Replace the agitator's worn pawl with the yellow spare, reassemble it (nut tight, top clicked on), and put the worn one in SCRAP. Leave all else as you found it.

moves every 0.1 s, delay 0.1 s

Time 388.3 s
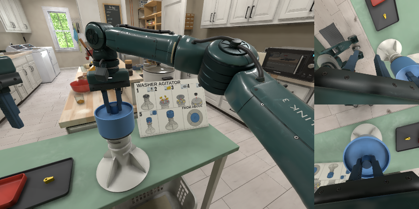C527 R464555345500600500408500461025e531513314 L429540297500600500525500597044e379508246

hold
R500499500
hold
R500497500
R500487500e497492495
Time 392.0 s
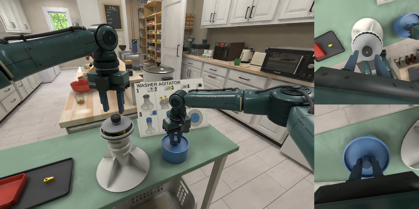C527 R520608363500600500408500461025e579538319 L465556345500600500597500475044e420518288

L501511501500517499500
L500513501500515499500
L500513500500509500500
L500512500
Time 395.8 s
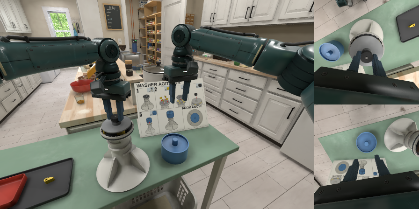C527 R520555363500600500408500461044e576516315 L465563345500600499400500504030e421511285

L499499502501446501500
L499499502501445502500e506490496
L499499502501445502500
L499499502501446502500e508490496
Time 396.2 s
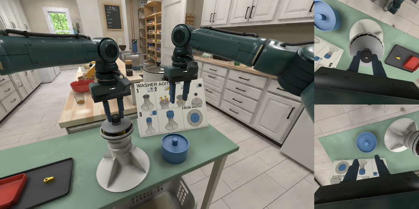C527 R520555363500600500408500461044e576516315 L465563345501600500429500430030e422507283

L498499502501446501500
L498499502500446501500
L498499502500446501500
L498499502500445501500
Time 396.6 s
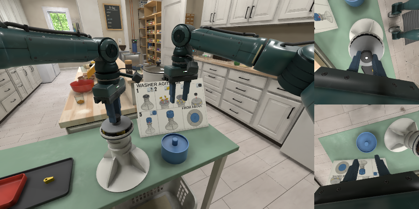C527 R520555363500600500408500461044e576516315 L465563345501600500502500400030e425504282

L498499501500454502500
L498499501500475501500
hold
hold
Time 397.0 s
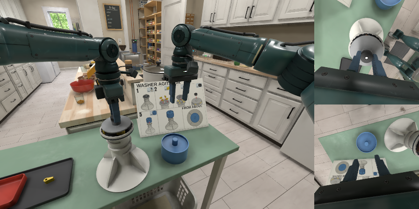C527 R520555362500600500408500461044e576516314 L465563345501600500552500415030e426503281

L500500500500500500500
hold
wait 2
L499500500500500500510
L499500500500500500509
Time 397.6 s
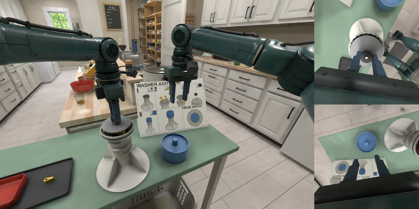C527 R520555362500600500408500461044e576516314 L465563345501600500553500415032e426502281

L500500500500501500500
L500500500500515500500
L500499501500536500500
L499499501500550500500e495508504
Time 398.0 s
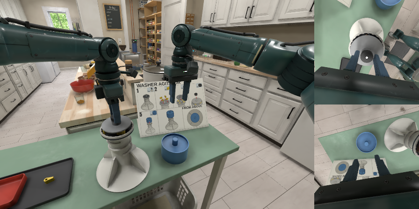C527 R520555362500600500408500461044e576516314 L465563345500600500538500407039e424504282

L499500500500553500500
R500499500 L500500500500554500500e495507503
L500501500499555500500
L500500500499554500500
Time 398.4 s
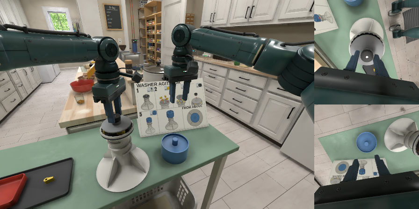C527 R520555363500600500408500461044e576516314 L465563345500600500459500409039e422508283

L500501500499554500500e496508503
L500500500500554499500
L500500500500554499500
L500500500500554500500e497507502
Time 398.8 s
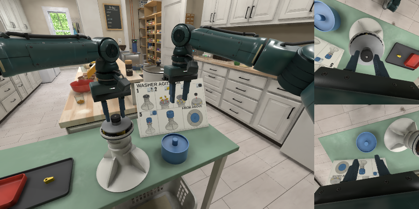C527 R520555363500600500408500461044e576516314 L465563345501600500405501467039e420512285

L500501500499554500500
L501500500499555500500e499506502
L500500500500554500500
L500500500500554500500
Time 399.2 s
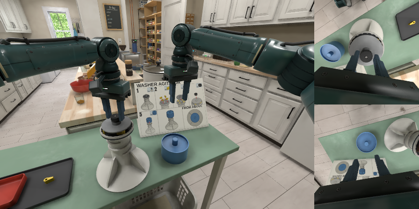C527 R520555362500600500408500461044e576516314 L465563346500600500412500547039e419514286

L500501500499554499500e499506502
L500500500499554499500
L500499500500554500500
L500500500500555500500e499505502
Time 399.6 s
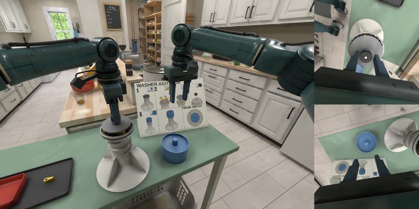C527 R520555363500600500408500461044e576516314 L465562345500600500474500597039e418518287

L500501500500554500500
L500500500500554499500
L500500500499554499500e499505501
L500500500500540500500
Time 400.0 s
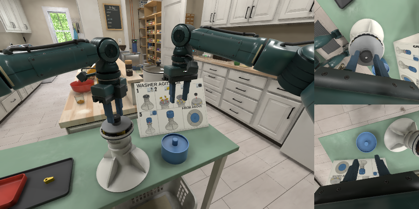C527 R520555363500600500408500461044e576516314 L465563345501600500553500585039e418520288

L501500500500518500500
L500500500500504500500
hold
L500500500500500500461
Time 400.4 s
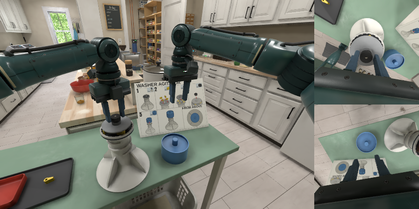C527 R520555363500600500408500461044e576516314 L465563345500600500574500568039e418520288

hold
hold
hold
L500500500500499500500
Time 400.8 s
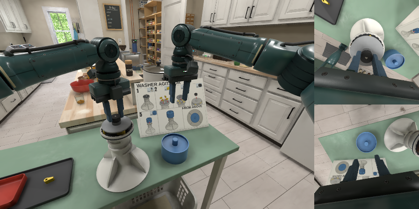C527 R520555363500600500408500461044e576516314 L465563345500600500574500568031e418520288

L500500500500485500500
L500500500501464500500e500494498
L500500500501450501500
L500500500501446501500
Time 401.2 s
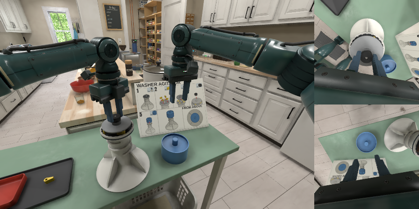C527 R520555363500600500408500461044e576516314 L465563345500600500536500593031e418519287

L501500501500445500500e502494498
L501500501501445500500
L500500501501446501500
L500500501501446501500e502493498
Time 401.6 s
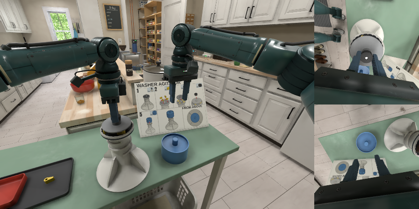C527 R520554363500600500408500461044e576516314 L465563345500600500456500590031e419516287

L500500502501445501500
L500500502501446501500e503492497
L500500502501446501500
L500500502501445501500
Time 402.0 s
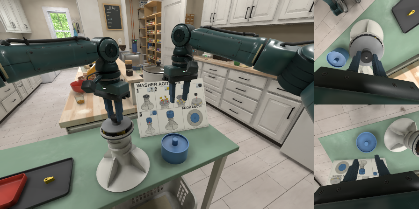C527 R520554363500600500408500461044e576516315 L465563345501600499404501528031e420514286

L499500502501445501500e504491497
L499500502501446502500
L499500502501445502500
L499500502501445501500e505490497
